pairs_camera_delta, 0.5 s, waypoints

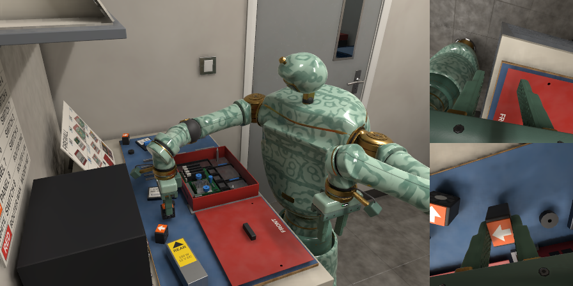R -147 201 1001, -1 89 46, -32 -44 84, 27. L 291 227 813, -1 89 47, -92 17 -34, 44. Base. Camera 703, 1 -89 -46

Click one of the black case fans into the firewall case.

R: position x=+55 y=-73 z=+26 rotation rx=+0.1 ry=+24.4 rz=+12.9 grip=-10 | L: position x=+0 y=+0 z=+0 | base forward=+0 left=+0 turn_left=+0.0
